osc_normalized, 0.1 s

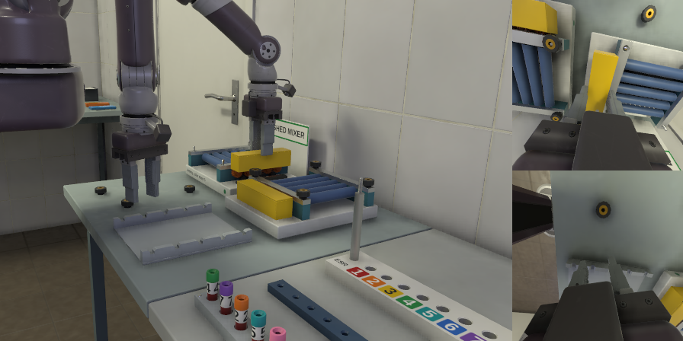R 264 -8 57, 1 0 -100, 94 34 1, 39. L 570 47 108, 0 -1 -100, 0 100 -1, 36. Base. Camera -9 -871 339, 51 82 -25, 85 -52 3

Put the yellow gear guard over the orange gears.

[0.000, 0.000, 0.000, 0.000, 0.000, 0.000, 0.17, -0.001, 0.001, -0.019, 0.000, 0.000, 0.000, 0.45, 0.000, 0.000, 0.000]
